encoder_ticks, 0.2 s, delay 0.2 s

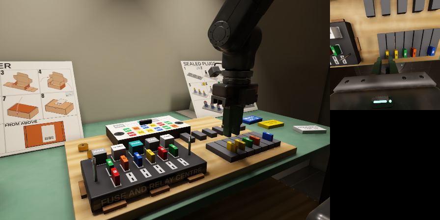R joints -16 29 117 0 34 17, 389 28 95, 0 0 -100, -3 -100 0, 20. Torso joints 466. Camera 71 415 270, 83 -50 -25, -51 -86 0
1864,2379,3382,2053,2429,2246,20,466

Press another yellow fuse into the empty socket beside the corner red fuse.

1881,2450,3396,2046,2345,2235,20,466
